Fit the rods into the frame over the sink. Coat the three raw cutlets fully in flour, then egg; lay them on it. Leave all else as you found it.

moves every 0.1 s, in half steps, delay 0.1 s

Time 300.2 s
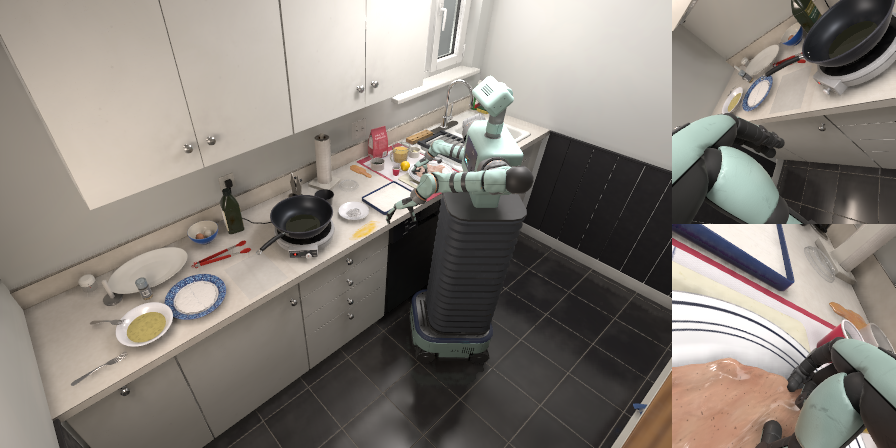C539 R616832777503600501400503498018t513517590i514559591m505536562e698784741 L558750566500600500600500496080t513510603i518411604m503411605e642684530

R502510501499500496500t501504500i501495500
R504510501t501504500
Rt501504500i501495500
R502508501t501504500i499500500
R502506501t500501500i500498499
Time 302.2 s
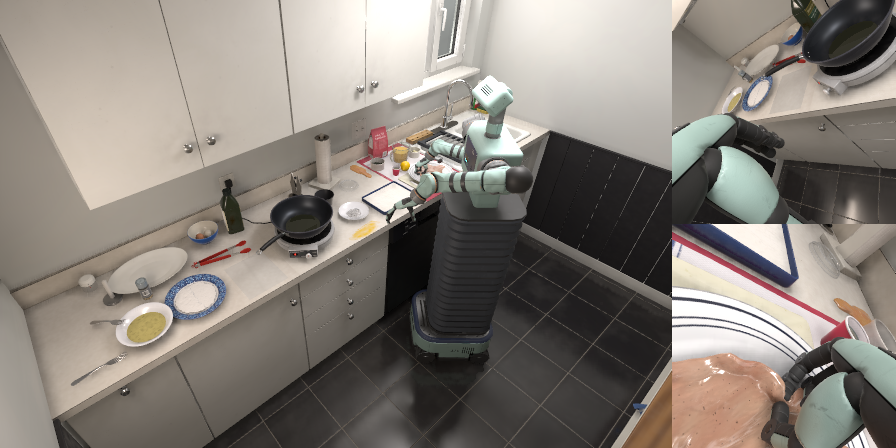C539 R617832777506600501400506498000t515531589i517543589m505537553e699784741 L558750566500600500600500496080t513510603i518411604m503411605e642684530

Ri502491496
hold
R502500501
R502484501t502511495
R501466502
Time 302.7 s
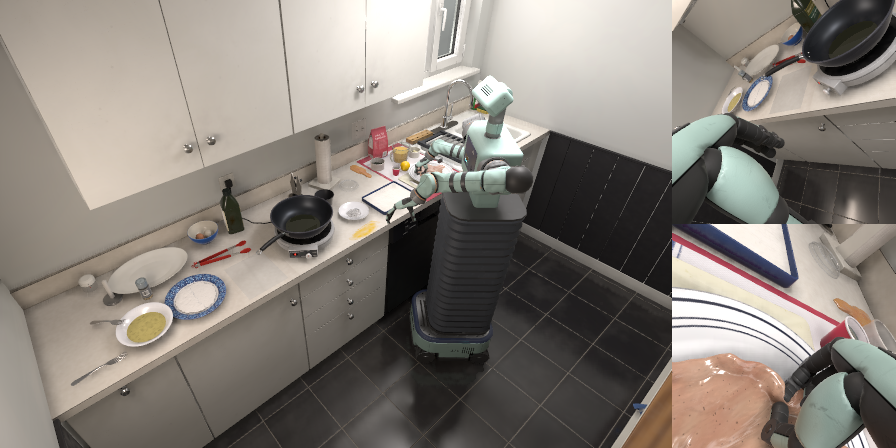C539 R617831777506600501400506498000t515531589i516543589m505537553e699784741 L558750566500600500600500496080t513510603i518411604m503411605e642684530

R499450504499498498500i502491495
R500438508499496498500i502490495
R499424513499494498500t502512494e506466546
R496410518501492496500e503456557
R495404518501490496500i502490494e501446566
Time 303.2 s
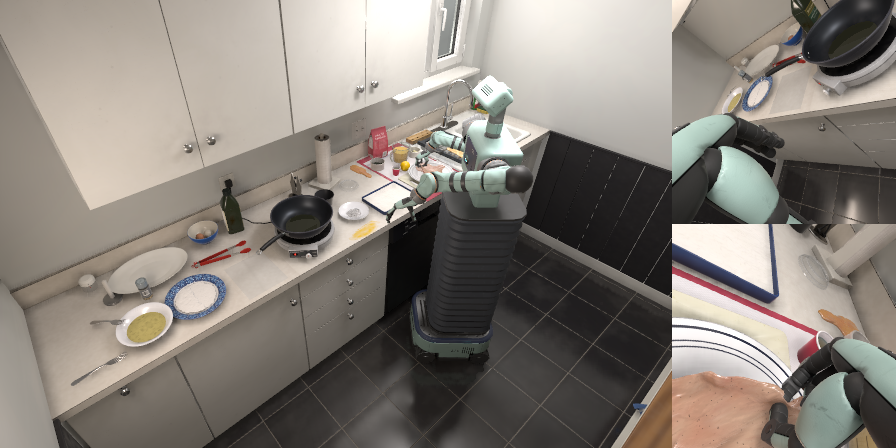C539 R618817779507600501400507495000t514531590i516543590m505537553e701778749 L558750567500600500600500496080t513510603i518411604m503411605e642684530

R496406518499490496500t502513493e499440565
R496406518499490496500e498434561
R494404516501490496500e493430558
R488406508499486498500e486434554
R478412494498482501500e478442547
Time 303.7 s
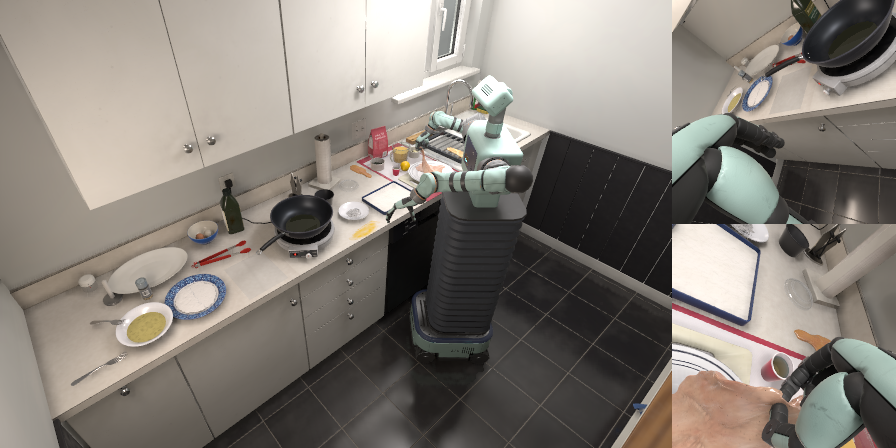C539 R617791784511599503402512486000t514532590i516543591m505537553e701760766 L558750567500600500600500496080t513510603i518411604m503411605e642684530

R459426470497472505500
R440442446496464509500
R432462431496460509500
R432476425496460507500
R438488426499464504500e428496526
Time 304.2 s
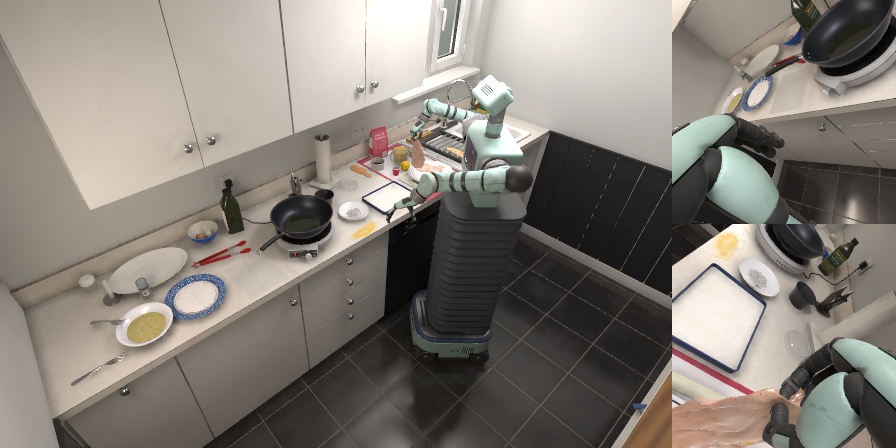C539 R604773774506600503410507458000t514532590i516543591m505537553e690749778 L558750567500600500600500496080t513510603i518411604m503411605e642684530

R445498426502468499500
R451504426503468495500
R455508427505470495500
R464510437507476494500
R473508453505482495500e441490505
